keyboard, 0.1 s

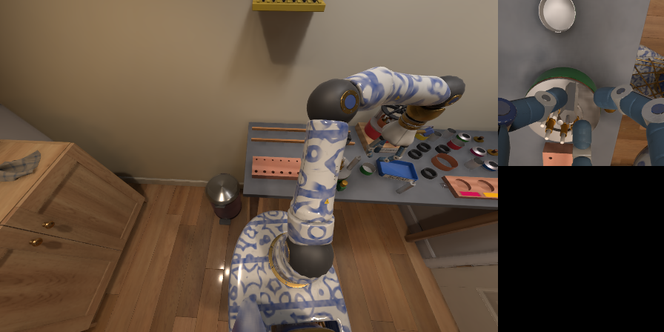R 480 492 387, 0 100 1, -49 1 -87, 28, tips 0 -22 146, 19 10 146, -18 12 146. Base. Camera 671, 0 83 56, 100 0 0

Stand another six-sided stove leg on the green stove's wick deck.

> d12 f3 s4 q8 z2
